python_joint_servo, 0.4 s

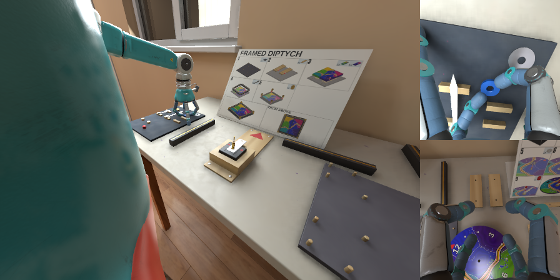R joints 53 56 -34 114 -130 81 -1, 559 -244 1104, 68 14 -72, -34 -81 -48, 57, tips 0 -35 123, 36 0 123, 0 36 123, -36 0 123. L joints 14 79 -28 76 -97 73 -24, 361 634 857, 0 0 -100, 94 -33 0, 19, tips 0 17 110, 93 0 112, 0 -15 110, -87 0 115. Torso joints 502. Base. Head 57 33. Camera 125 74 1116, 46 70 -54, 84 -55 0
right.servo_j([0.927, 0.971, -0.593, 1.994, -2.267, 1.420, -0.024])
right.gripper.move(0.057)
right.move_thumb(0.000, -0.035, 0.123)
right.move_index(0.036, 0.000, 0.123)
right.move_middle(0.000, 0.036, 0.123)
right.move_ring(-0.036, 0.000, 0.123)
left.servo_j([0.244, 1.379, -0.489, 1.333, -1.688, 1.278, -0.416])
left.gripper.move(0.019)
left.move_thumb(0.000, 0.017, 0.110)
left.move_index(0.093, 0.000, 0.112)
left.move_middle(0.000, -0.015, 0.110)
left.move_ring(-0.087, 0.000, 0.115)
torso.move(0.502)
base.move(0.000, 0.000, 0.000)
head.move(0.994, 0.576)

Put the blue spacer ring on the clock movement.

right.gripper.move(0.058)
right.move_thumb(0.000, -0.036, 0.123)
left.servo_j([0.247, 1.380, -0.489, 1.331, -1.683, 1.284, -0.418])
left.gripper.move(0.003)
left.move_thumb(0.000, 0.015, 0.109)
left.move_index(0.088, 0.000, 0.115)
left.move_middle(0.000, -0.011, 0.108)
left.move_ring(-0.085, 0.000, 0.117)
